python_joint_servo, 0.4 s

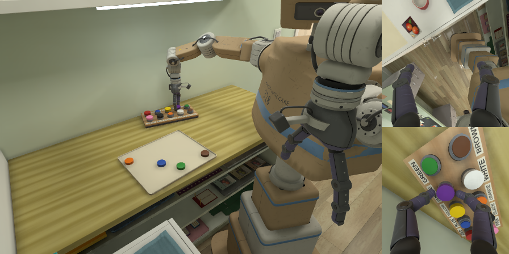R joints 95 60 -130 45 -65 26 10, 348 -649 50, 0 0 -100, 35 94 0, 42, tips 0 -29 146, 0 29 147. L joints 11 147 22 132 -58 60 -113, 225 341 370, 0 0 -100, 0 -100 0, 126, tips 0 75 146, 0 -74 147. Torso joints 546. Base. Camera 465 595 661, -13 -84 -52, -98 17 -3
right.servo_j([1.656, 1.051, -2.262, 0.778, -1.126, 0.457, 0.173])
right.gripper.move(0.042)
right.move_thumb(0.000, -0.029, 0.146)
right.move_index(0.000, 0.029, 0.147)
left.servo_j([0.193, 2.557, 0.391, 2.295, -1.021, 1.039, -1.978])
left.gripper.move(0.126)
left.move_thumb(0.000, 0.075, 0.146)
left.move_index(0.000, -0.074, 0.147)
torso.move(0.546)
base.move(0.000, 0.000, 0.000)

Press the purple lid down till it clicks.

right.servo_j([1.716, 1.063, -2.266, 0.795, -1.179, 0.440, 0.153])
right.gripper.move(0.031)
right.move_thumb(0.000, -0.024, 0.146)
right.move_index(0.000, 0.024, 0.147)
